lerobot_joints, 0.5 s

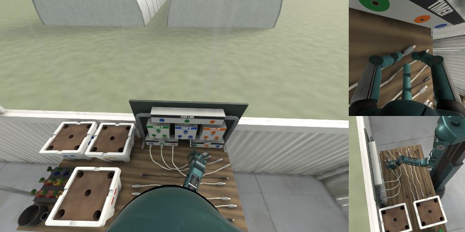R joints 31 -3 93 21 -55 73, 435 -246 800, 30 -64 -70, -63 -69 35, 24, tips 0 -21 153, 18 10 152, -17 10 153. Torso joints 730. Base. Camera 108 -8 1623, 67 -7 -74, -10 -100 0
{"j1.pos": 31.3, "j2.pos": -2.7, "j3.pos": 92.9, "j4.pos": 20.6, "j5.pos": -55.4, "j6.pos": 73.2, "grip.pos": 16, "thumb_x.pos": 0.0, "thumb_y.pos": -20.7, "thumb_z.pos": 152.9, "index_x.pos": 17.9, "index_y.pos": 10.3, "index_z.pos": 152.5, "middle_x.pos": -17.4, "middle_y.pos": 10.0, "middle_z.pos": 152.7, "t1.pos": 729.8, "forward.pos": 0.0, "left.pos": 0.0, "turn_left.pos": 0.0}

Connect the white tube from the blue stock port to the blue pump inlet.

{"j1.pos": 34.5, "j2.pos": 1.7, "j3.pos": 86.0, "j4.pos": 23.3, "j5.pos": -54.2, "j6.pos": 68.4, "grip.pos": 16, "thumb_x.pos": 0.0, "thumb_y.pos": -19.7, "thumb_z.pos": 152.9, "index_x.pos": 17.7, "index_y.pos": 10.5, "index_z.pos": 152.5, "middle_x.pos": -17.4, "middle_y.pos": 9.7, "middle_z.pos": 152.7, "t1.pos": 729.8, "forward.pos": 0.1, "left.pos": 0.0, "turn_left.pos": 0.0}
